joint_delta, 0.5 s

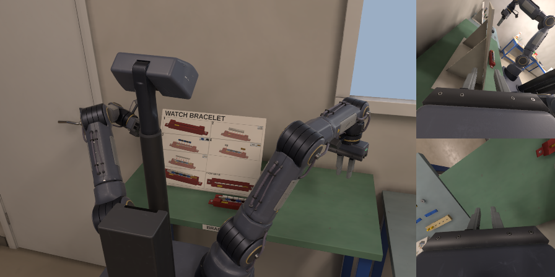R joints 32 8 7 77 -19 87 -1, 383 -472 181, 0 0 -100, 41 91 0, 23. L joints 16 39 -11 63 50 111 92, 505 241 170, -16 -94 -29, -87 0 50, 39. Torso joints 484. Base. Camera -766 -379 887, 84 27 -47, 29 -96 -3

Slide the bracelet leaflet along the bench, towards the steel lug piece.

L569520582427466530543500
